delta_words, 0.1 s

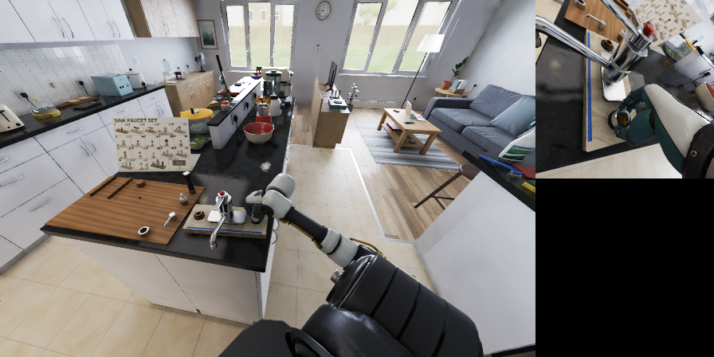R -47 565 466, 0 100 0, -79 0 61, 30, tips 15 23 124, 23 67 125, 6 68 125, -10 43 56, -22 42 51. Base. Head -42 38. Camera 624, 0 63 78, 100 0 0

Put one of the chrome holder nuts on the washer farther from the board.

R away 1 cw 26 close 15t503529491i498484495m500486495r500499500l501500500 B500500500
